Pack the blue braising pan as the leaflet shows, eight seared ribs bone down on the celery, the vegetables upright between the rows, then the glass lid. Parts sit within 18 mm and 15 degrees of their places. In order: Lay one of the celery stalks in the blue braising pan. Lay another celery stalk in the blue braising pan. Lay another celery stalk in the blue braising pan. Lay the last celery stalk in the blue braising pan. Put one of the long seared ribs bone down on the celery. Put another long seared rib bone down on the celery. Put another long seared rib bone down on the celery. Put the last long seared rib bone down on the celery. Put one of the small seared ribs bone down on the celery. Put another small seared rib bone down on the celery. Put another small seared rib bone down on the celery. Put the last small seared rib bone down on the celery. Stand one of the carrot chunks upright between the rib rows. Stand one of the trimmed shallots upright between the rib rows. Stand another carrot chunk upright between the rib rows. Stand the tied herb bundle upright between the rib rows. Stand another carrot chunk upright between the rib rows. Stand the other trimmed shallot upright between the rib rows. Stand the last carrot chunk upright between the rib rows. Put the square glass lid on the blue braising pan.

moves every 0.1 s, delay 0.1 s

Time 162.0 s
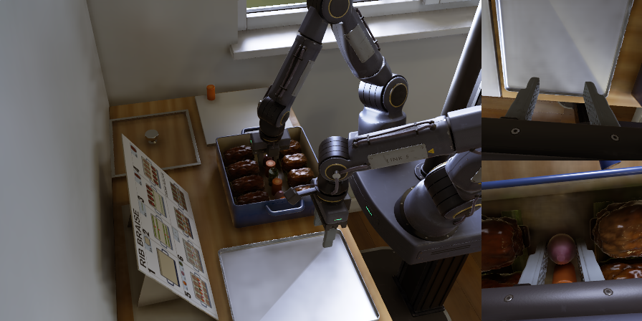C543 R521766534497599517598500520033e557643553 L547725433500600500480500598052e619635424

hold
R501498501
R501490501
R501479500
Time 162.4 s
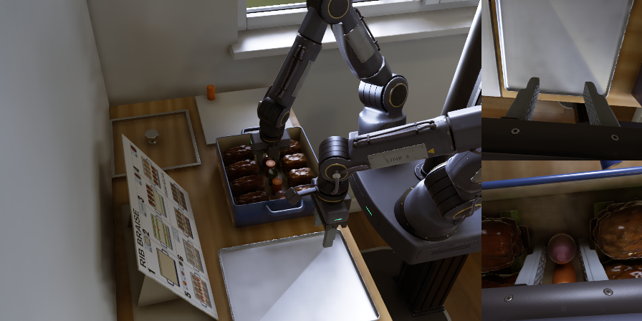C543 R521764534497599517598500520037e558642554 L547725433500600500480500598052e619635424

R501463500
R500450502
R496443508499500500500
R491445517498500499508
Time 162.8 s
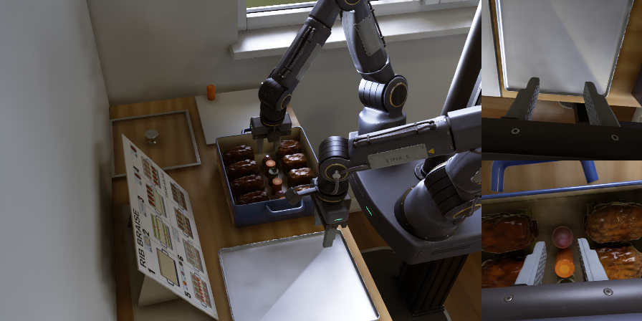C543 R521745535496599516598501520037e570636562 L547725433500600500480500598052e619635424

R482465535498500499500
R474486550497500499500
R470498559497500499500
R469500559497500499500
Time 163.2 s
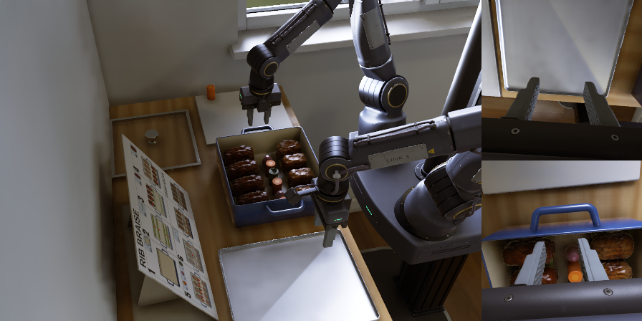C543 R511736553498599511598500520045e574636571 L547725433500600500480500598052e618635424

R469500559498500500500
R470500559498500500500
R471499558497500500500
R470499557497500500500e478517516
